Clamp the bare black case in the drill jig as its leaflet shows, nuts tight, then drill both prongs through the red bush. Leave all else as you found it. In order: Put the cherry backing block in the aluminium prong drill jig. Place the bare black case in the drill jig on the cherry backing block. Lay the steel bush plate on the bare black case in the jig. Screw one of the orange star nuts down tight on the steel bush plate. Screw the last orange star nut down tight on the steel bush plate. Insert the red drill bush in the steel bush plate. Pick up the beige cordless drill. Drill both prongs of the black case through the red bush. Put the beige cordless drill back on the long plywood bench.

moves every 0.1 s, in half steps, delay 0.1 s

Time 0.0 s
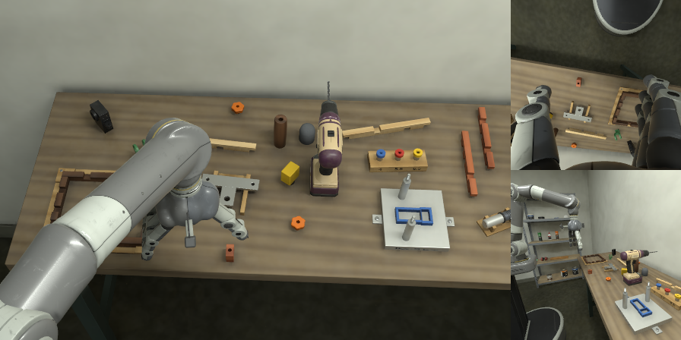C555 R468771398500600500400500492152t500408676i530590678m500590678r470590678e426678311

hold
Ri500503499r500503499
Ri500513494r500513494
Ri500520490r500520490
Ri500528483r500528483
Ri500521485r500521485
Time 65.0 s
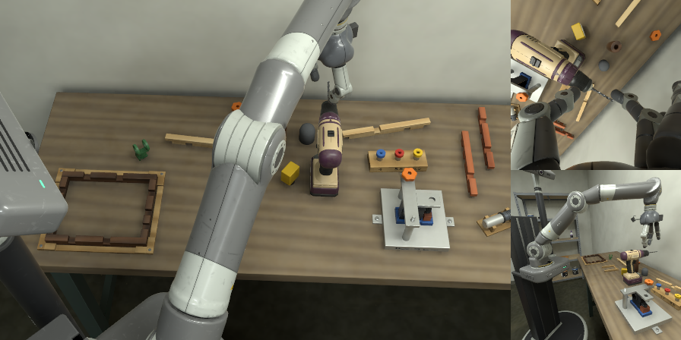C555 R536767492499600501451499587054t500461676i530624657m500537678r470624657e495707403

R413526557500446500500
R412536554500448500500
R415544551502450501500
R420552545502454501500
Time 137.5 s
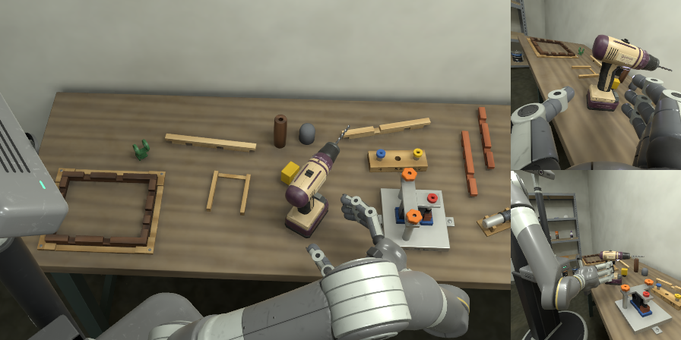C555 R538794412429522567560471574090t500450676i530570678m500563678r470562678e533702335

R503430521498450441500
R497434526498448441500
R490438531498448441500
R484440534498450441500
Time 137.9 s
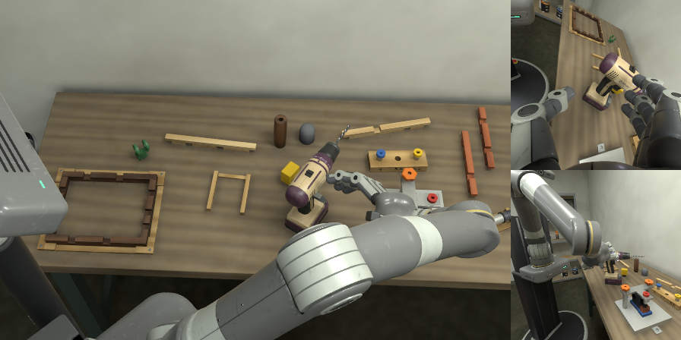C555 R539780415427557537511456589090t500450676i530571678m500563678r470562678e518690342

R482442534498450441500
R476446538498450441500
R472450542498452441500
R464454548496452442500
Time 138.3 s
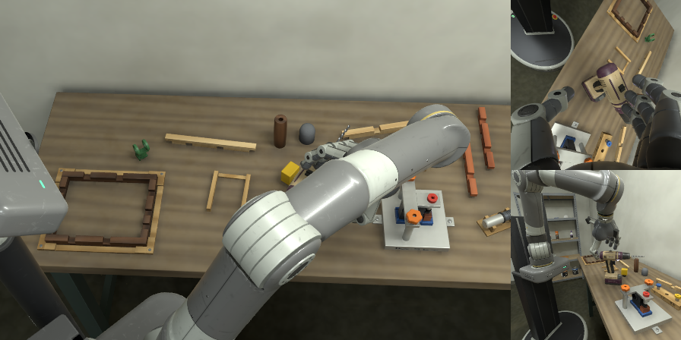C555 R536768422452587512457465583090t500450676i530571678m500563678r470562678e501682347

R456462552498452443500
R456490549499460452500
R462514539498468462500
R479516522500482479500
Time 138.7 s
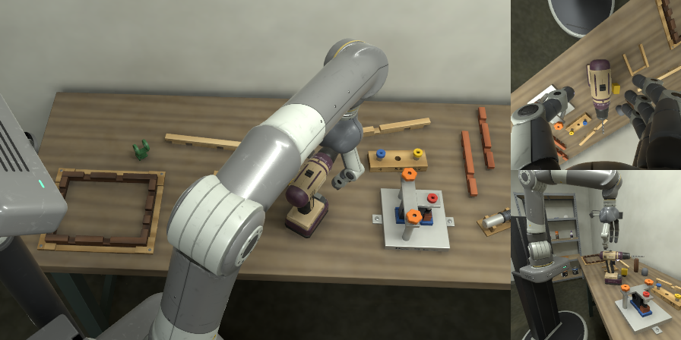C555 R528761433490599500422492562090t500450676i530571678m500563678r470562678e485677349

hold
hold
hold
Ri500490501m500490500r500488500
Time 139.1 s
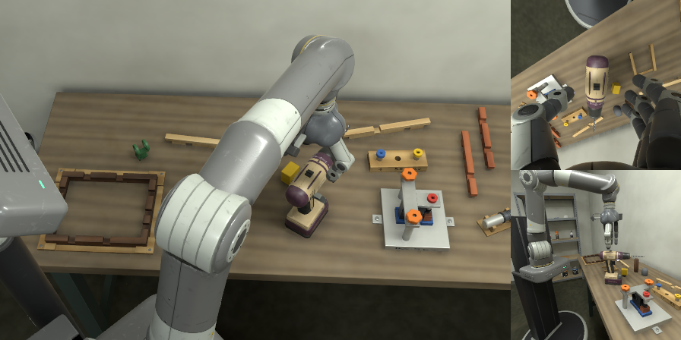C555 R525763435499600499417500555090t500450676i530571678m500563678r470562678e482676349

Ri500486501m500486500r500487500
Ri500486501r500488500
Ri500488500r500495500
Ri500491499
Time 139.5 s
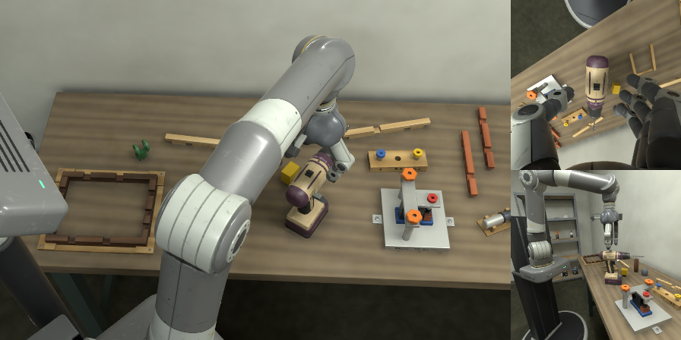C555 R525763435499600499417500555078t500450676i530558679m500551678r470551678e482676349

Ri500493499
hold
hold
hold
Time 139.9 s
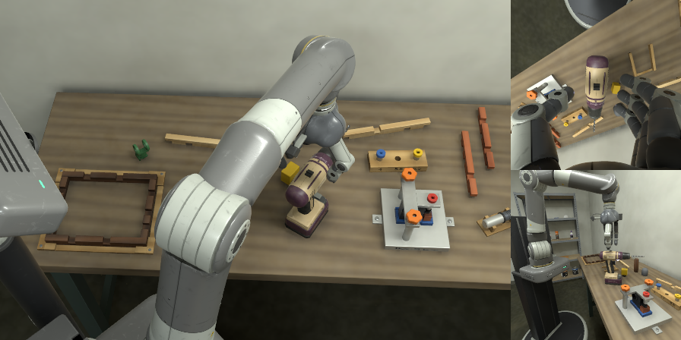C555 R525763435499600499417500555077t500449676i530549678m500549678r470549678e482676349

R500526503
R500552506500498500500
R500556506
R499546502
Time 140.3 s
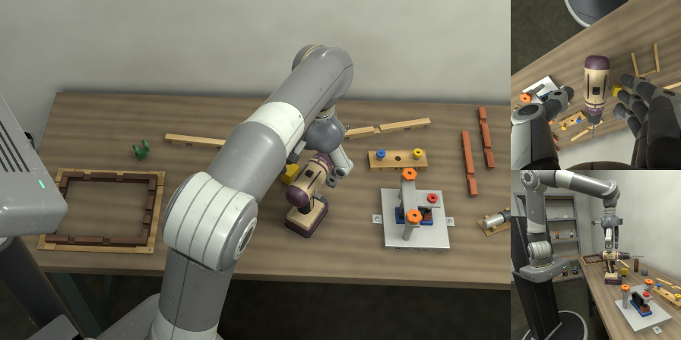C555 R525771436499600499416500555077t500449676i530549678m500549678r470549678e484677350

R498542499
R500540500
R500524500
hold
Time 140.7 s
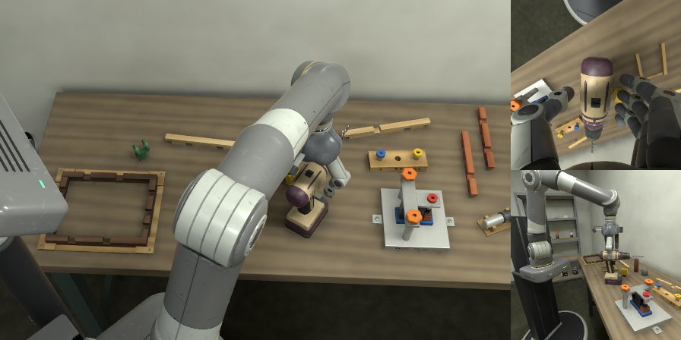C555 R525780436499600499416500555077t500449676i530549678m500549678r470549678e487678352

R500500497
hold
Rt500512500i500490500m500490500r500489500
Rt500513502i500493502m500494502r500493502
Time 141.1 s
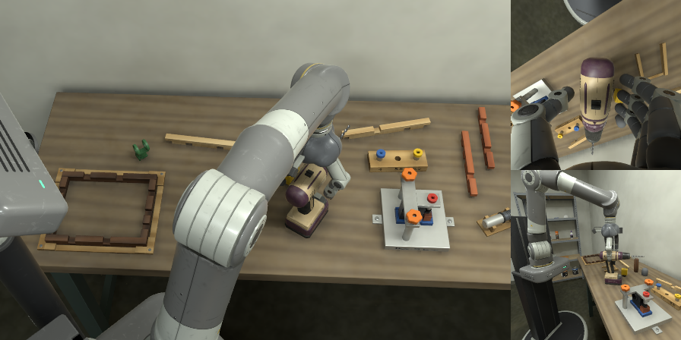C555 R525780436499600499416500555076t500449676i530548678m500549678r470549678e487678352

Rt500523496i500486498m500486498r500486498
Rt500525493i500486498m500487498r500486498
Rt500525492i500487497m500487498r500486498
Rt500524490i500487497m500487497r500487497
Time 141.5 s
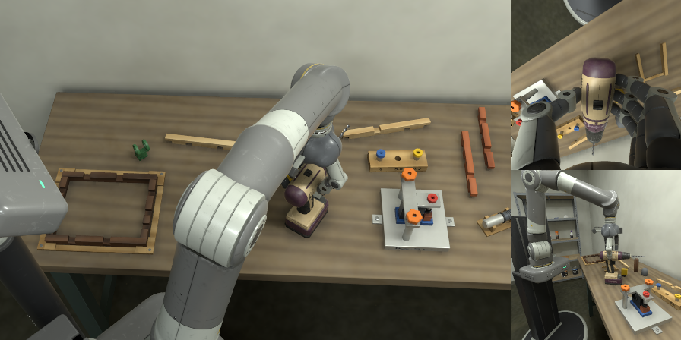C555 R525780436499600499416500555047t500467674i530537678m500537677r470536678e487678352

Rt500524490i500487497m500487497r500487497
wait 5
R500496500
hold
hold
R500488500
R500478500
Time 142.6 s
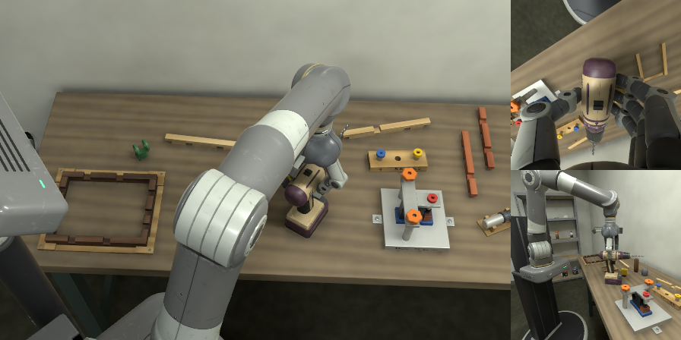C555 R525780436498600499416499555046t500467674i530537677m500536677r470536678e487678352

R500466500
R502458504
R513462522501490498500
R526476543501480498500
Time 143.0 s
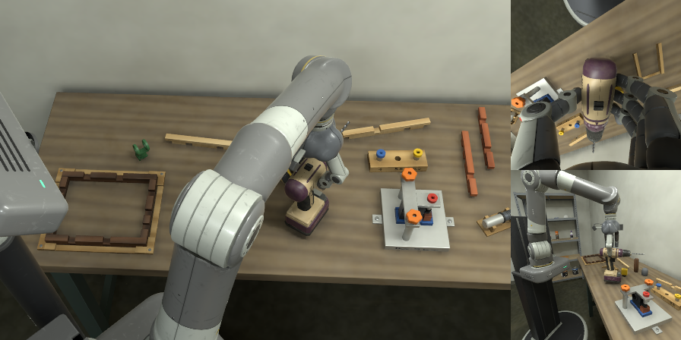C555 R525775436498600499416499555046t500468674i530537677m500537677r470536678e486678352

R537484568501468498500
R541480582501456498500
R538478585501452498500
R535486579503456500500
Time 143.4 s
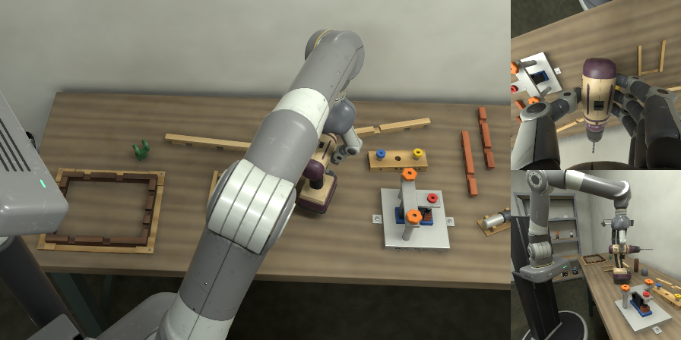C555 R533771450499600498405500533046t500468674i530537677m500537677r470536678e499683361

R523514553503466500500
R511538525501478498500
R502526507504490498500
R499504502504496498500
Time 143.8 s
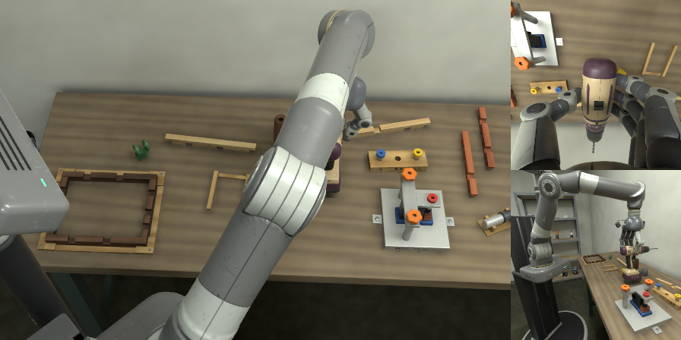C555 R538773462499600497400499508046t500468674i530537677m500537677r470536678e508692371

hold
hold
hold
R500492497
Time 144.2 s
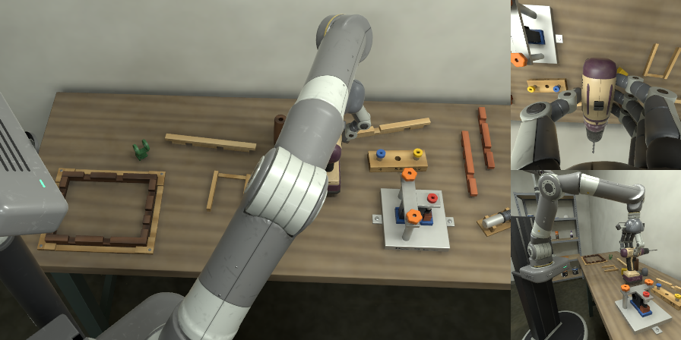C555 R538776463500600498400500504046t500468674i530537677m500537677r470536678e508692371

hold
R500494497
R500494497
hold
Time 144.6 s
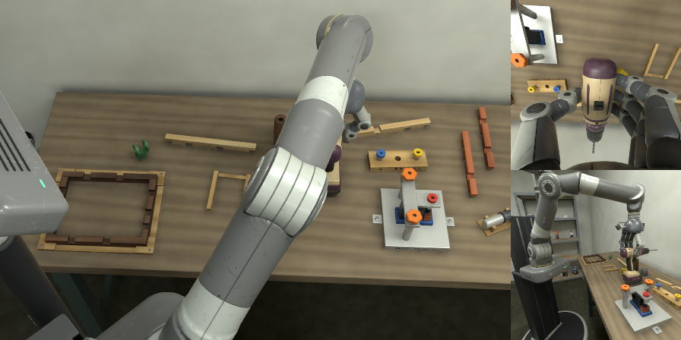C555 R538776463500600498400500505046t500468674i530537677m500537677r470536678e508692371

hold
R501502496
R504510493502502501500
R504510495
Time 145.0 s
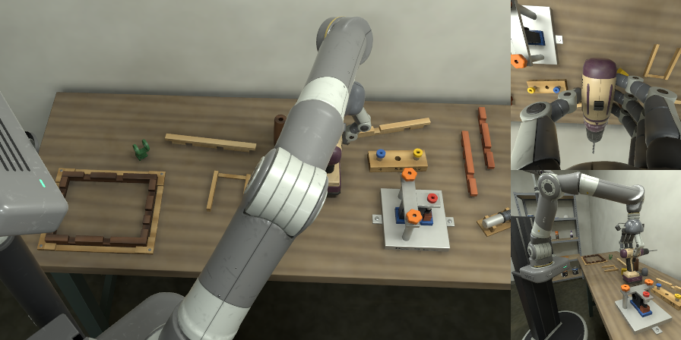C555 R538778462500600498400500505046t500468674i530537677m500537677r470536678e509691371

R501506498
hold
hold
hold
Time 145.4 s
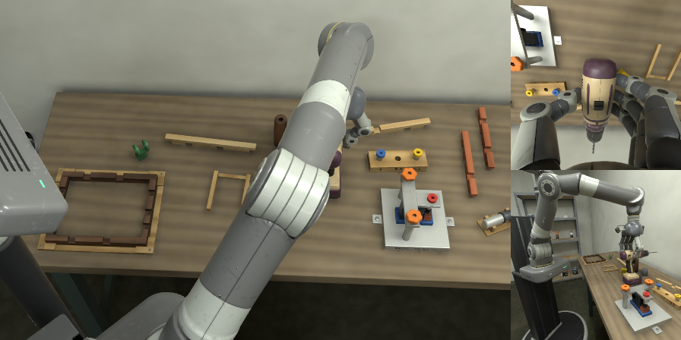C555 R539780462499600498400499506046t500468674i530537677m500537677r470536678e509692370

Rt500496500i500511500m500511500r500511500
Rt500481501i500512501m500512501r500512501
Rt500480502i500513501m500513501r500513501
R500506500t500478501i500510500m500510500r500511500
Ri500503499m500503500r500503499
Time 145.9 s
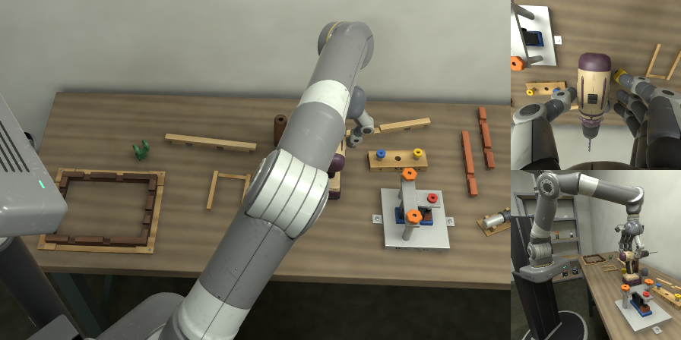C555 R539779462499600499400500506069t500455675i530547678m500547678r470547679e509692370

R501504498t500498500i500499500m500499500r500499499
Rt500504500
Rt500505501m500498500r500498500
Ri500499500
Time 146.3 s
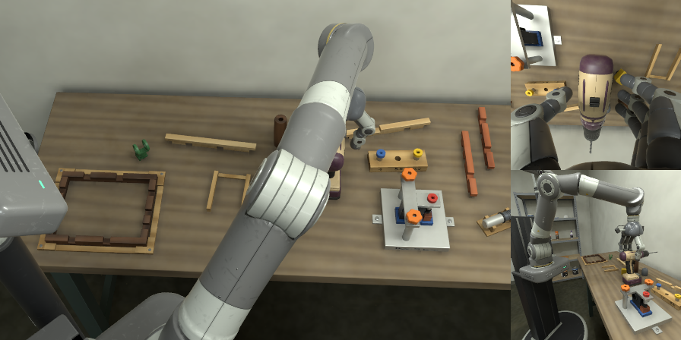C555 R539780462499600499400499505079t500447675i530550678m500550678r470550678e509692370

hold
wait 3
R500500503
hold
hold
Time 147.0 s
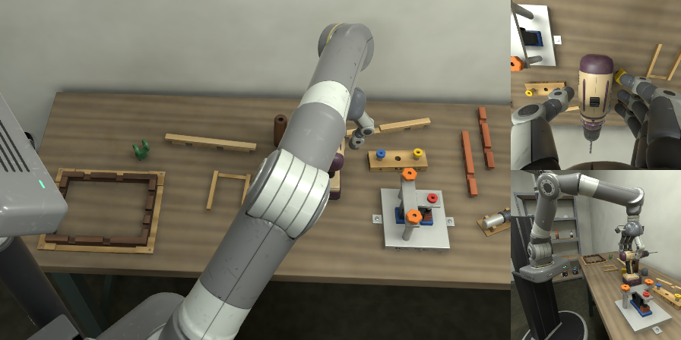C555 R539780462499600499400499505077t500449676i530549678m500549678r470549678e509692370

hold
R500472500
R500442500
R495430493
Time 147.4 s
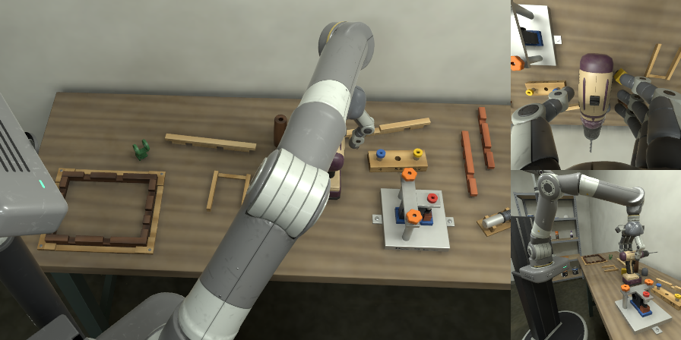C555 R539780462499600499400499506077t500449676i530549678m500549678r470549678e509692370

R490434481
R475438458
R462440434
R454442422
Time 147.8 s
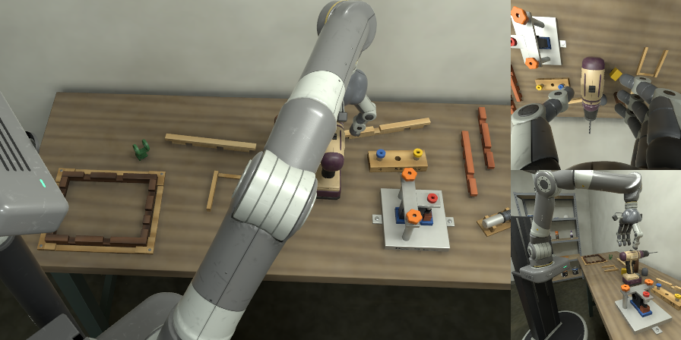C555 R536763457499600499400499505077t500449676i530549678m500549678r470549678e503686365

R455450426
R473472454
R492492485
hold
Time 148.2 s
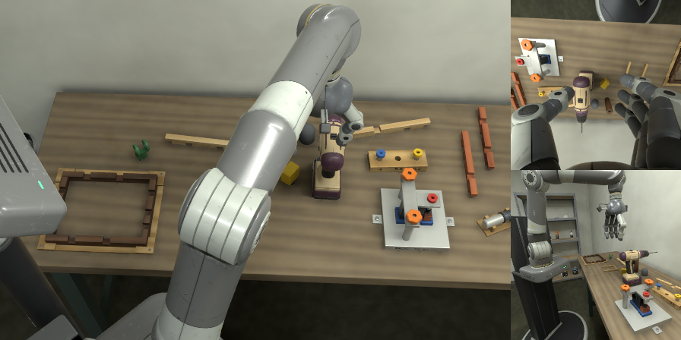C555 R527753443500600500400500505077t500449676i530549678m500549678r470549678e488678353

hold
R498498499
hold
hold
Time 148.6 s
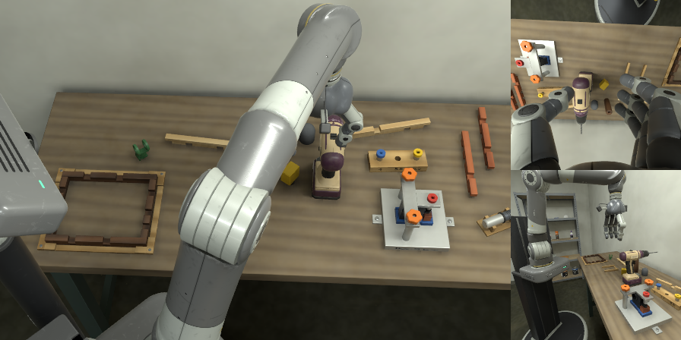C555 R528753443499600499400499505077t500449676i530549678m500549678r470549678e488678353

hold
hold
hold
hold
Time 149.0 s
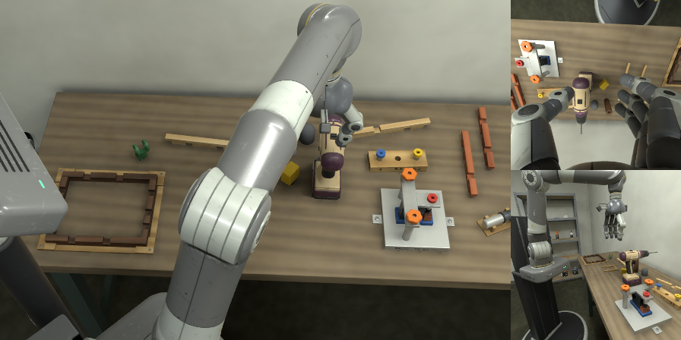C555 R528753443499600499400499505077t500449676i530549678m500549678r470549678e488678353

hold
hold
hold
hold
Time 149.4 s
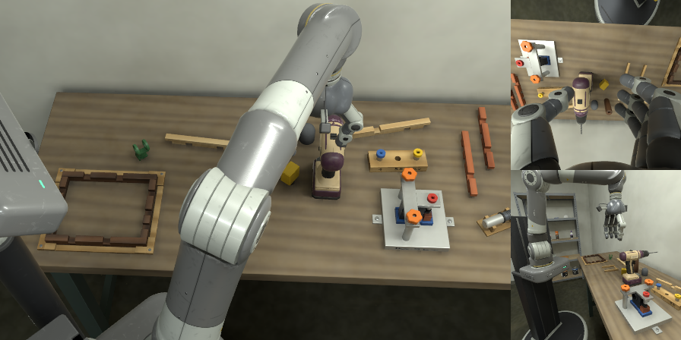C555 R528753443499600499400499505077t500449676i530549678m500549678r470549678e488678353

done
